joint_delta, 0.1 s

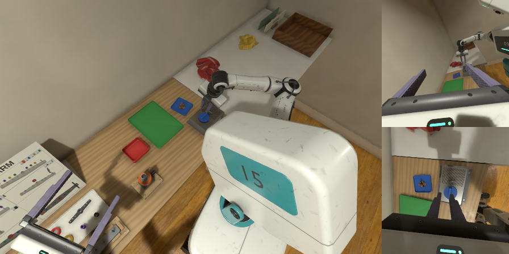R joints 71 91 -58 126 -94 94 137, 367 -421 158, 20 -11 -97, -95 20 -22, 26. L joints 44 51 -2 108 -50 73 -52, 420 163 435, 15 -99 -7, -94 -12 -33, 128. Torso joints 375. Base. Camera 155 143 961, 23 -46 -86, -86 -51 4

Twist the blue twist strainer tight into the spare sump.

R513516520541476500520500 L500500499500499500500500 B500500500
